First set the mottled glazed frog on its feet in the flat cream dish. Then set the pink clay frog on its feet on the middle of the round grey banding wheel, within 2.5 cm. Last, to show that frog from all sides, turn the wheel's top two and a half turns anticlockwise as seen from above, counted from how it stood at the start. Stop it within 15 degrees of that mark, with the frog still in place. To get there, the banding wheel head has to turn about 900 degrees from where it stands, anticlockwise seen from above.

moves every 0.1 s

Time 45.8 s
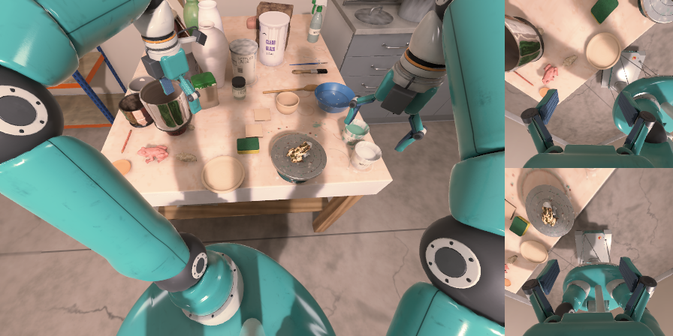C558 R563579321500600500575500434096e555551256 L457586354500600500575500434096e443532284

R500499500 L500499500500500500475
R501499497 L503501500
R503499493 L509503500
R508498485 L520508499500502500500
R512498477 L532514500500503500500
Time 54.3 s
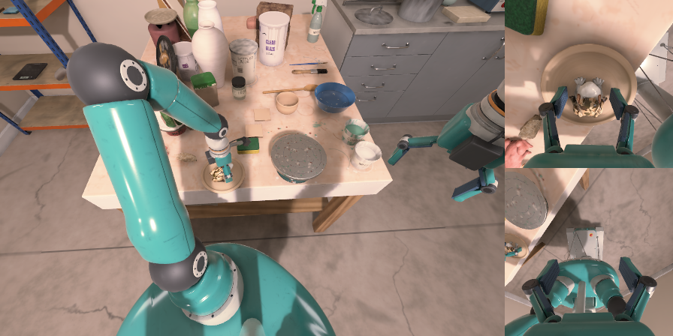C558 R577578295500600500575500434096e565535226 L475661348500600500544500410071e452544313

L500493500
L499486500
L497478500
L492473502501500500507
L478475506501501500500
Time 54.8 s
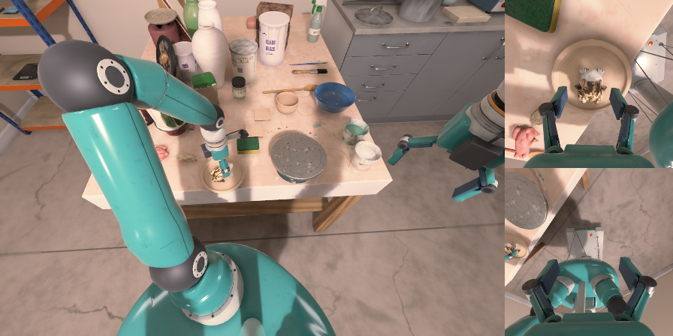C558 R577578295500600500575500434096e565535226 L473651349500600501544501410074e450540307

L463481510
L455488512499501500500
R500499500 L453493513499502500500
L452497513500502500500
L451498513
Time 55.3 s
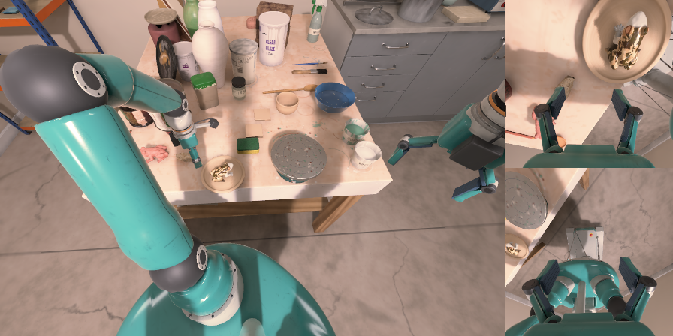C558 R578578295500600500575500434096e565535226 L447646356501600500541500409078e443539302

L451500513500502501500
L452501513500502501500
L452501513500502501500
L452500513
L452500514501501501500
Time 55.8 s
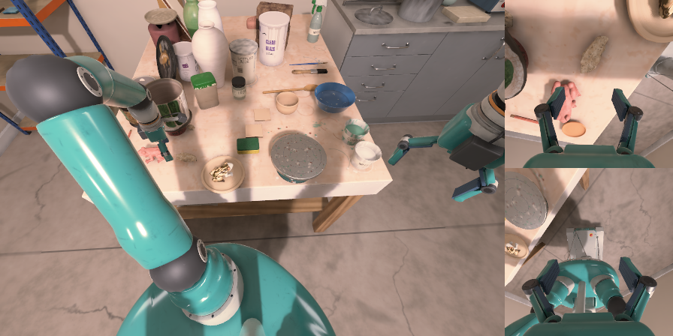C558 R578578295500600500575500434096e565535226 L421647363500600500539500408078e436544307

L452501513501502500500
L456501512500502500500
L462500511
L473499507
L483499504
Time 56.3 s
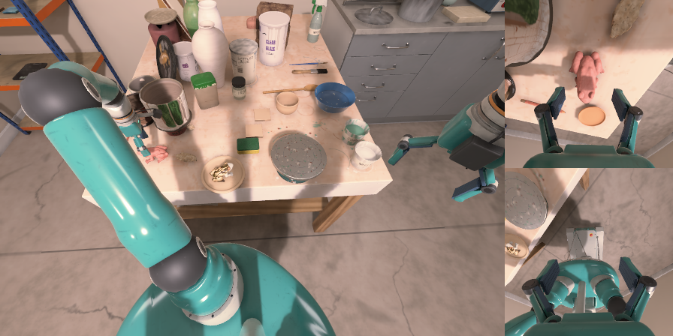C558 R578578295500600500575500434096e565535226 L401648368501600500537500407078e429552313

L492499502
hold
hold
hold
hold
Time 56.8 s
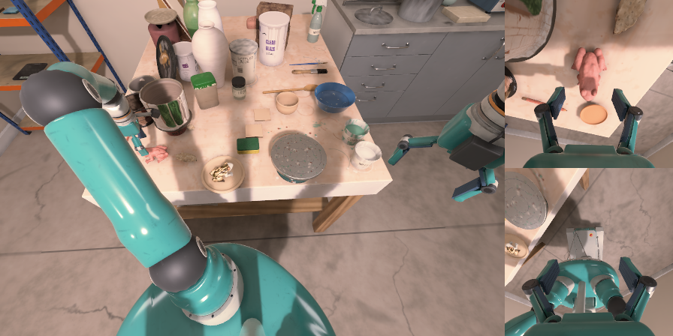C558 R578578295500600500575500434096e565535226 L400648368500600500537500407078e428553313

hold
L500503500
L500508500
L500516500
L500522500
